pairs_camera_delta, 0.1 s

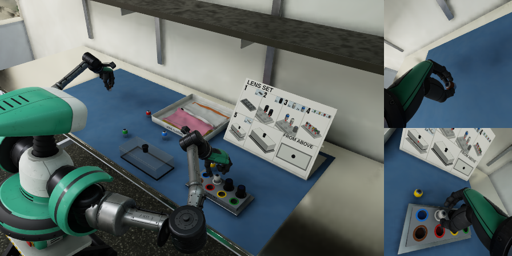R 95 166 1250, 4 81 58, 92 -26 31, 34, tips 15 22 124, 24 71 126, 6 71 126, -10 40 66, -22 40 59. L -441 -225 1760, 1 81 59, -23 58 -78, 16, tips 15 -30 124, 23 -60 125, 5 -62 126, -10 -43 56, -22 -42 51. Base. Camera 906, 0 -83 -55

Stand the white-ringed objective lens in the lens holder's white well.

R: position x=+0 y=-9 z=-6 rotation rx=-0.1 ry=+0.0 rz=+0.0 grip=-1 thumb thumb_x=+0 thumb_y=+0 thumb_z=+0 index index_x=+0 index_y=-1 index_z=+0 middle middle_x=+0 middle_y=+0 middle_z=+0 ring ring_x=+0 ring_y=+0 ring_z=+0 little little_x=+0 little_y=+0 little_z=+0 | L: position x=+0 y=+0 z=+0 grip=-15 thumb thumb_x=+1 thumb_y=-11 thumb_z=-3 index index_x=-1 index_y=+6 index_z=-2 middle middle_x=+0 middle_y=+5 middle_z=-2 ring ring_x=+0 ring_y=+0 ring_z=+0 little little_x=+1 little_y=+1 little_z=+1 | base forward=+0 left=+0 turn_left=+0.0
